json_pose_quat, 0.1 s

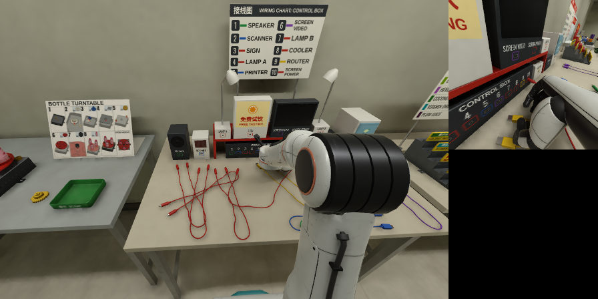R 705 -132 11, 50 12 -86, 34 -94 6, 16, tips 24 40 154, 24 93 157, 8 62 105, -14 57 94, -30 56 84. Base. Head -3 37. Camera 28 152 622, 80 -4 -60, -5 -100 0
{"arm": {"position": [0.705, -0.132, 0.011], "rotation": [0.016, -0.948, -0.177, -0.265], "gripper": 0.016, "thumb": [0.024, 0.040, 0.154], "index": [0.024, 0.093, 0.157], "middle": [0.008, 0.062, 0.105], "ring": [-0.014, 0.057, 0.094], "little": [-0.030, 0.056, 0.084]}, "base": [0.000, 0.000, 0.000], "head": [-0.051, 0.644]}

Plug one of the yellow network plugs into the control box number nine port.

{"arm": {"position": [0.707, -0.136, 0.009], "rotation": [0.015, -0.948, -0.176, -0.266], "thumb": [0.023, 0.040, 0.154], "index": [0.024, 0.093, 0.156], "middle": [0.008, 0.062, 0.106], "little": [-0.030, 0.056, 0.085]}}
